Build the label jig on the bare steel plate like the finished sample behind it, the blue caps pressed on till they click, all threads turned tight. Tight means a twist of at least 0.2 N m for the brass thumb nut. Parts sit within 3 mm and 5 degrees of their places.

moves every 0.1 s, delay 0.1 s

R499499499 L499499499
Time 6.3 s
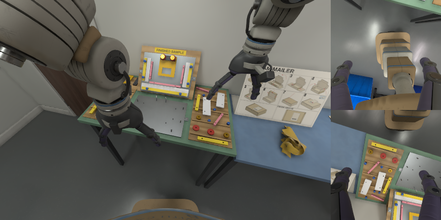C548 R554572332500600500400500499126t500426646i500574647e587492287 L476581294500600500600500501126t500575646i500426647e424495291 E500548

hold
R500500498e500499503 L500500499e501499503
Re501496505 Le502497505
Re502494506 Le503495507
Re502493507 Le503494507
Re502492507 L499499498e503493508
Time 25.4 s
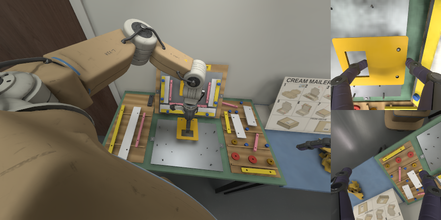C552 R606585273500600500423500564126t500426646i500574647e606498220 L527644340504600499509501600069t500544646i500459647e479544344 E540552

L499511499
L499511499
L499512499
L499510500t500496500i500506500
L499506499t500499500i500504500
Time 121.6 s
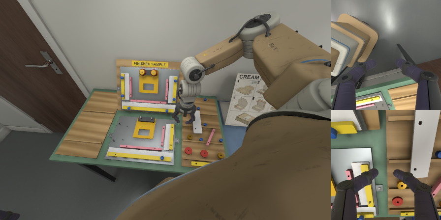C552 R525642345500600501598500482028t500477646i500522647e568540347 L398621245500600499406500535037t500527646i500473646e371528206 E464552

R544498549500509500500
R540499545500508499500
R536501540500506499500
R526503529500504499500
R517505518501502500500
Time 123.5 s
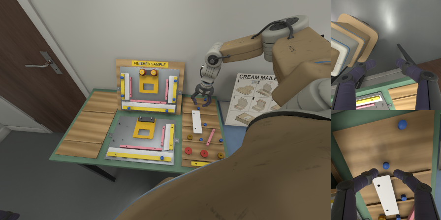C552 R550644374500600500594500466028t500477646i500522647e581541343 L398621245500600499406500535037t500527646i500473646e371528206 E464552

R500513499
R500512499500500500500
R501511499
R500509498
R500505499
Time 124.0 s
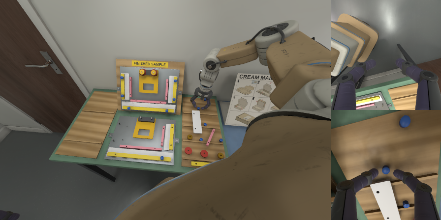C552 R550651374500600500594500465028t500477646i500522647e579545344 L398621245500600499406500535037t500527646i500473646e371528206 E464552

hold
hold
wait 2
R500498498500499500500t500505500i500495500
R500498498500498500500
Rt500505500i500495500
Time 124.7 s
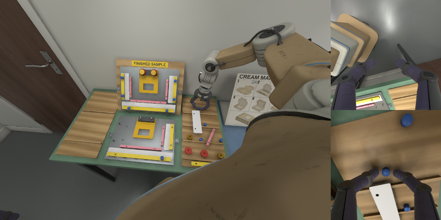C552 R550652374500600500594500466024t500480646i500520647e578545344 L398621245500600499406500535037t500527646i500473646e371528206 E464552

R500499499t500505500i500495500
Rt500505500i500495500
Rt500505500i500495500
Rt500505500i500494500
Rt500502499i500495498
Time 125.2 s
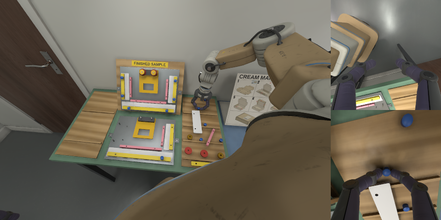C552 R550652374500600500594500467013t500487646i500516647e578545344 L398621245500600499406500535037t500527646i500473646e371528206 E464552

Rt500505498i500490496
R500498499t500508496i500485493
R500492499i500487494
R499484498t500509496i500487495
R494478493t500506497i500491497
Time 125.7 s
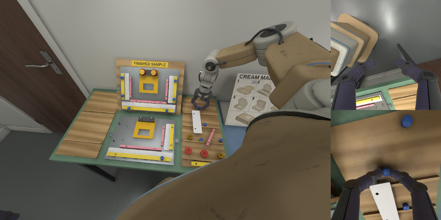C552 R550650374500600500594500467010t500487646i500514646e579544344 L398621245500600499406500535037t500527646i500473646e371528206 E464552

R486477487t500504499i500494499
R473484476
R461493467
R454498461
R453499461500501500500i500493497
